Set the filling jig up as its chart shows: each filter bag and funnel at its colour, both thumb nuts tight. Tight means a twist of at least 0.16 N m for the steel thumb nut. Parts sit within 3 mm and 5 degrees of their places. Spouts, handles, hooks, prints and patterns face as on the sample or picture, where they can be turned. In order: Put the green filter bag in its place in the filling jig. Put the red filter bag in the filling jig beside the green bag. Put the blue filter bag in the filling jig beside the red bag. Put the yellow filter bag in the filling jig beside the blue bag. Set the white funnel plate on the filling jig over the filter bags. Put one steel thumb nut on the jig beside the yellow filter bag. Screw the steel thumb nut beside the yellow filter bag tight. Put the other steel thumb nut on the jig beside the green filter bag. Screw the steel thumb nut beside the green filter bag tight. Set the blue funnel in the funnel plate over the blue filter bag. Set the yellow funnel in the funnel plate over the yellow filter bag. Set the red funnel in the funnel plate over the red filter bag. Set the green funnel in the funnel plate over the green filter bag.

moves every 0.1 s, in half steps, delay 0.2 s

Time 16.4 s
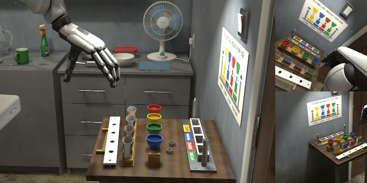C521 R460597539499600499599500487136t521485675i530648677m506649678r482650673l460647646e331503566

hold
B505502500
B516507500
R502500500 B531514500
B542519500
B545520500
B540518500
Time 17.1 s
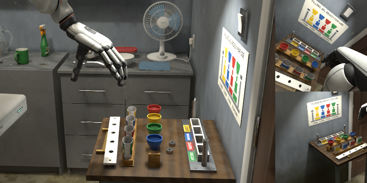C521 R472596543500600500599500487136t521484675i530648677m506649678r482650673l460647646e343503570

B529513500
B514506500
hold
hold
hold
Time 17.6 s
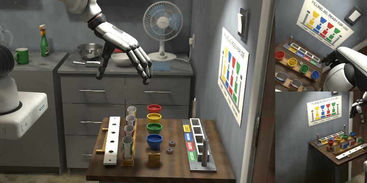C521 R486596547499600499599501487136t521484675i530648677m506649678r482650673l460647646e357503574

hold
hold
hold
hold
R498500500
R498508500e500510500
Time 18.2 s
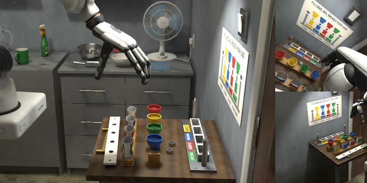C521 R486597547499600499599501487136t521484675i530648677m506649678r482650673l460647646e357503574

R500522500e500522500
R500534500e500534500
R498544498e502540500
R498550498e502540500
R500546500e502540500
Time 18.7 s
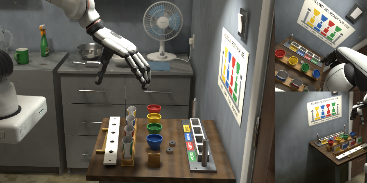C521 R486604547499600499599501487136t521484675i530648677m506649678r482650673l460647646e357510574

R500542500e500542500
R498542500e500544500
R498540498e500542500
R498540498e500542500
R498540500e500542500
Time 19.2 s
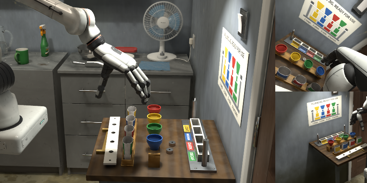C521 R486616547499600499599501487136t521484675i530648677m506649678r482650673l460647646e358521574

R500538500e500540500
R500536500e500540500
R498538500e500540500
R498540500e500540500
R500540498e500540500
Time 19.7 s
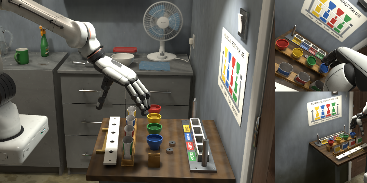C521 R486627547499600499599501487136t521484675i530648677m506649678r482650673l460647646e357532574

R500536498e500542500
R498526500e496542502
R498514500e496528502
hold
hold
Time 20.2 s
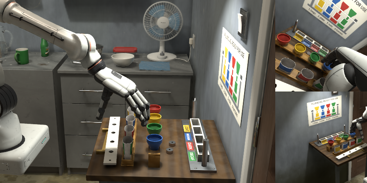C521 R486636547499600499599501487136t521484675i530648677m506649678r482650673l460647646e357542574

hold
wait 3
Ri501500500r500489502l500498501
Ri502500500m502500500r500447494l502472509
Ri503500500m503500500r502412457l508428497
Rr504427428l510413459
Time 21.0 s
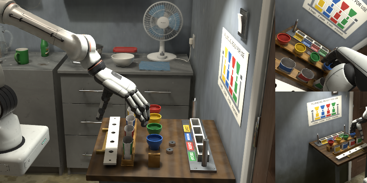C521 R486636547499600499599501487136t521485675i531648677m506649678r482630674l461639650e357542574

Rr502466437l506444434
Rr501495465l502482448
Ri501500500r501500489l500501477
Rr500501495l501500496
R502500496t500505501i500492501m500494500r500501497l501501496
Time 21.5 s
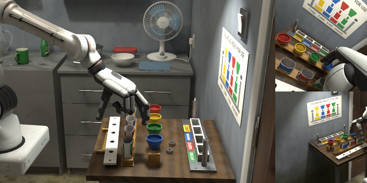C521 R486636547499600499599501487136t521484675i533648677m509649678r485557598l469554590e357542574

R506498486500498500500t500511501i500486501m500489500r500500498
R511500470500494500500t500511501i500486500m500488500
R517504453500488500500t500513500i500489500m500488500
R520512445502488500500t500512500i500488500m500488500
R520526447502488498500t500512500i500487500m500488500
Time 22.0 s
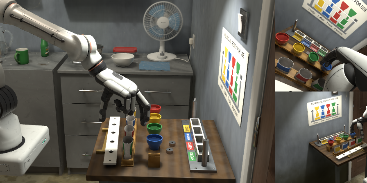C521 R487636542499600499600501491118t522496677i534633678m508637678r486557594l470555585e362542573

R515532462500492498500t500513500i500488500m500488500
R505528480t500512500i500488500m500488500
R500516494t500511500i500488500m501488500
Rt500510500i500488500m501488500
Rt500510500i500488500m500488500
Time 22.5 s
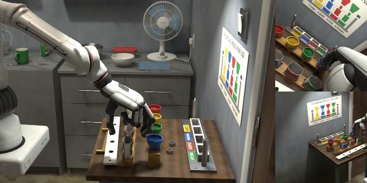C521 R491643532499600500600501498075t522517677i533611678m509616678r486557594l470555585e371542569

Rt500509500i500495500m500488500
Rt500509500i500495500m500495500
R500500500t500509500i500497500m500495500
Rt500503499i500496499m500497499l500500499
R498502500t501513497i499491498m500490497r500501497l500501497
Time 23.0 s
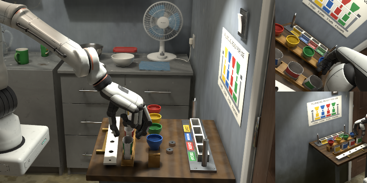C521 R491643532500600500600500498048t522532677i533599678m509602678r486557594l470555585e371542569

R498508500t500501500i501500500m500498500r500500501l501500500
R498516498498502500500t500508499i500497500m500497500r500500499l501500499
R498528498t499496502i501504501m500504502r500500502l500500501
R498530500l500500501
R498524500
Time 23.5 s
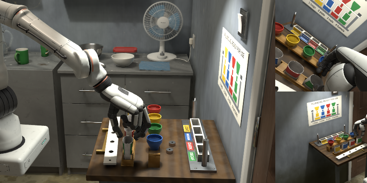C521 R491646532500600499600500497035t522540676i534595677m509596677r486557593l470556584e372542569

R498514500t500498500
R498506498500500500500
hold
hold
hold
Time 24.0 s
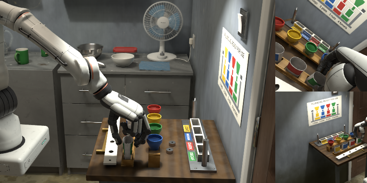C521 R491650532499600499600501497042t521535677i534597678m509598678r486557594l470556585e373542568

hold
hold
R498498500
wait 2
Rt500502500i500499500m500498500
Rt500505500i500496500m500495500
Rm500495500
Rt500504500i500496500m500494500
Rt500504500i500496500m500495500
Rt500501500i500496500
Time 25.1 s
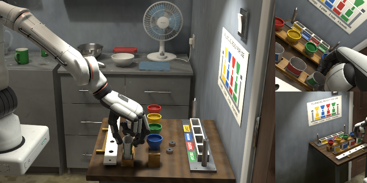C521 R491650532499600499600501497033t521539677i534593678m509593678r486557594l470556585e373542568

Rt500502499i499500500m500499499l500500499
Rt500504499i499500500m500499499r500500497l500500497
R498498500t500506499i500499500m500498499r500500496l501500496
R498488500t500504499r500500496l501501496
R498474500m500497499r500500496l501501497
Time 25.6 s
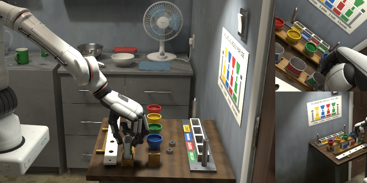C521 R491650532499600499600501497030t521541676i534592678m509591678r486557591l470556582e373542568

R500446500r500501497l500501497
R502422500r500501497
R518406501
R538408503
R566436504
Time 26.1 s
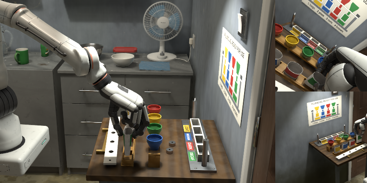C521 R493634532500600499600500497028t522541676i534591678m509590678r486558587l470557578e369542570

R592462503
R606486505
R608496505
R608500507
R608500507t500502500i499499499
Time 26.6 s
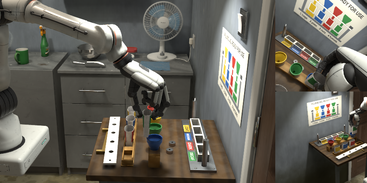C521 R517625533498600499600502497028t522542676i534591678m509590678r486558586l470557578e388545564

R608500507
R606500505
R608504505
R602516505
R576540504
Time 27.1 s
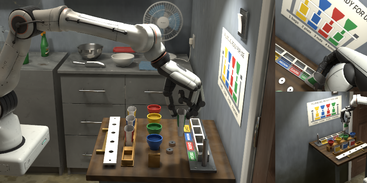C521 R543625534498600499600502497027t522542676i533591677m509590677r486558586l470557578e414557558

R544566503m500499500
R520566501t499502500
R504546500
R498522500
Ri500499500
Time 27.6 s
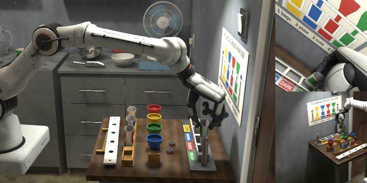C521 R558639535499600499600501497027t521543676i533591677m509590678r486558586l470557578e425566557

Rm500498500
hold
Rt500502500
R498498498500498502500t500503499i500499500
R496500498498496504500
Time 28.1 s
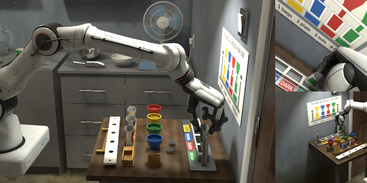C521 R558640535499600499600501497026t521543677i533590677m509589678r486558586l470557578e425566557

R496500498i500498500m500498499
hold
hold
hold
R500500500
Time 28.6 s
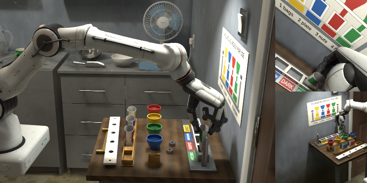C521 R558640535498600498600502499025t521543676i533589678m509589678r486558586l470557578e426566557

R502504500
R502510502
R500516502
R498524500
R496532498502500498500
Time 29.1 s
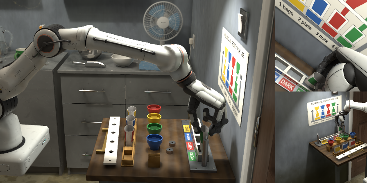C521 R558642535497600498600502499024t521543676i533589678m509589678r486558586l470557578e426567557

R496530498
R496524498
R496510500500500498500
hold
Rt501502500
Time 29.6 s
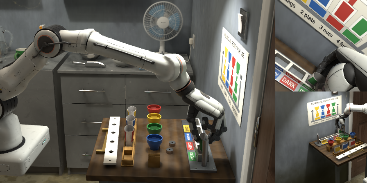C521 R558650535499600499600501499024t521544676i533589678m509588678r486558586l470557578e426567556

hold
hold
Rt500501500m500499500
Rt499499500i500501500m500501500
Rt499498500i500502500m500502500
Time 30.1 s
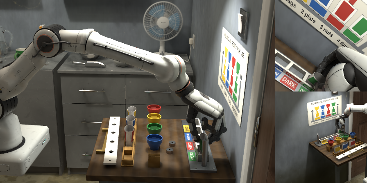C521 R558649535499600499600501499024t521544676i533589678m509588678r486558586l470557578e426567556

Rt500498500i500503500m500503500
Rt500497500i500503500m500503500
Rt500494500i500506500m500507500r500500502l500500501
Ri500506500m500507500r500500503l500500502
Rt500496500r500498504
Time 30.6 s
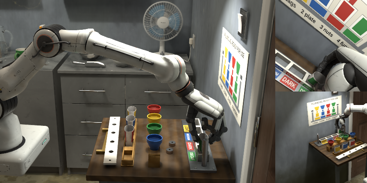C521 R558649535499600499600501499036t521538676i533595678m509595678r486558587l469557579e426567556

Rr500500503l500500502
R498496500r500500503l500500502
R498486500t501499500r500500503l500500502
R496472500l500500502
R484454502
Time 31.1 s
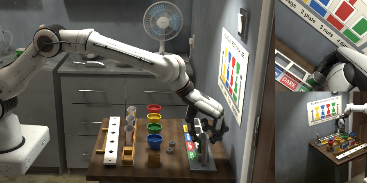C521 R558649535499600499600501499041t521536676i533598678m509598678r486557592l469557582e426567556

R468444509r499500501l501499502
R438456518
R415482525
R401496527
R401498529500502500500
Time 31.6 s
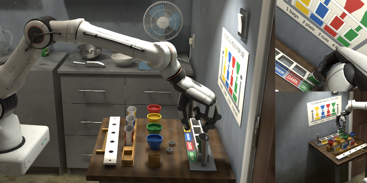C521 R543638539500600499600500499042t521535676i533598678m509598678r486557594l470556584e413556560

R401500529
R401500529
R401500529502500504500
R401500529
R403500527
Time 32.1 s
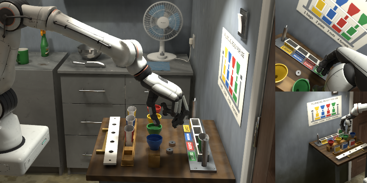C521 R520638547501600499600499497042t522535676i533598678m509598678r486557594l470556584e389545566

R403502527500502504500
R411508527
R425514522
R450518513
R474518507
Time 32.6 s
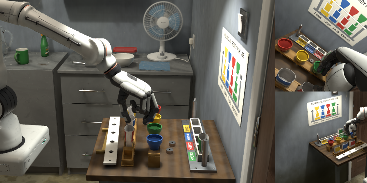C521 R494641554501600499600499496042t522535676i533598678m509598678r486557594l470556584e366542571

R492512502
hold
R500500500500500500500
hold
hold
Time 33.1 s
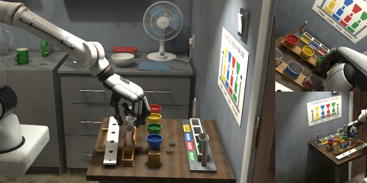C521 R492643555500600499600500496042t522535676i533598678m509598678r486557594l470556584e364542572

R498504498
R498514498
R500524500
R500530500
R498528500
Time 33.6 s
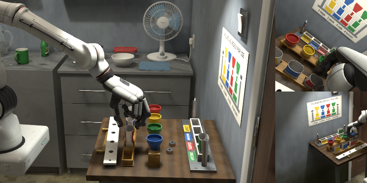C521 R492646555500600499600500496042t522535676i533598678m509598678r486557594l470556584e365542572

R498518498
R500508500
hold
hold
hold
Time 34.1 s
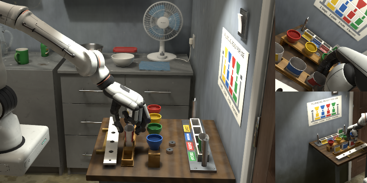C521 R492650555500600499600500496042t522535676i533598678m509598678r486557594l470556584e367542571

Rt500505500i500495500m500495500
Rt500509500i500491500
Rt500504500i500496500m500495500
Rt500503500i500496500m500495500
Rt500499500i500499500m499500500
Rt500504499i500498499m499500499r500501498l500500499
R498492498r500500496l501500497
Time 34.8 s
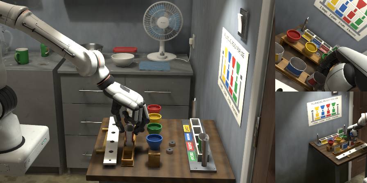C521 R492650555500600499600500496031t521539677i534591678m509592678r486557594l470556584e367542571

R498478498i500498500m500498500r500500496l501500496
R500454500r500500496
R500428500r500501497l500501497
R512410500r500501497
R532406499r500501498
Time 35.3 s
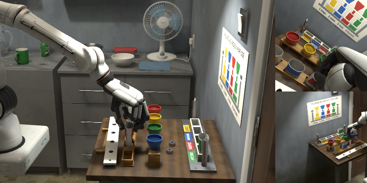C521 R492643555500600499600500496029t521541676i534591678m509592678r486557589l470556580e363542572

R560424498
R584456498
R602480499
R608496499
R610500499t501503500m500499499r500501499
